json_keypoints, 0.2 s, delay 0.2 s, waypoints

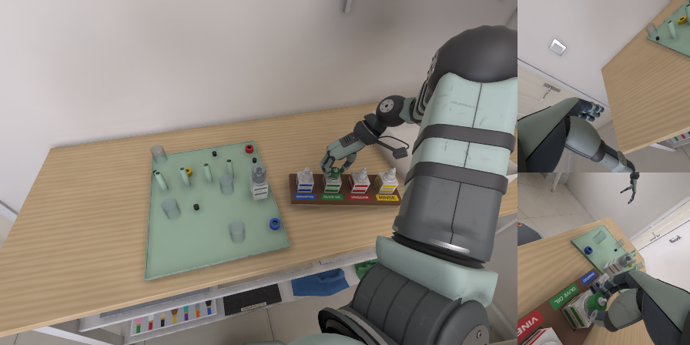R 375 -461 103, 0 0 -100, 43 90 0, 21, tips 12 23 104, 20 57 105, 5 57 105, -8 34 52. L 457 325 204, 0 0 -100, -100 0 0, 81, tips 13 10 103, 18 -89 104, 3 -89 105, -11 -90 102. Base. Head -33 48. Camera 119 -45 598, 56 -36 -75, -54 -84 0
{"right": {"points": [375.9, -462.0, 222.9, 366.6, -480.2, 102.9, 384.3, -442.7, 103.0], "thumb": [11.8, 22.7, 104.0], "index": [20.4, 56.6, 105.2], "middle": [5.3, 56.8, 105.0], "ring": [-8.4, 33.6, 52.5]}, "left": {"points": [456.8, 324.9, 324.2, 406.3, 325.0, 204.3, 506.9, 325.0, 204.1], "thumb": [12.6, 10.3, 103.3], "index": [17.7, -89.0, 104.3], "middle": [3.4, -89.5, 105.3], "ring": [-10.6, -90.1, 102.1]}, "base": [0.0, 0.0, 0.000], "head": [-0.574, 0.845]}

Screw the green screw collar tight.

{"right": {"points": [378.0, -463.4, 222.9, 364.3, -466.1, 103.0, 390.1, -458.9, 102.9], "thumb": [14.8, 40.4, 98.2], "index": [19.0, 47.5, 102.6], "middle": [5.1, 47.8, 101.6], "ring": [-8.4, 33.6, 50.5]}, "left": {"points": [457.5, 325.5, 323.6, 407.1, 325.5, 203.7, 507.7, 325.5, 203.6]}, "base": [-0.4, -0.4, 0.000], "head": [-0.571, 0.845]}
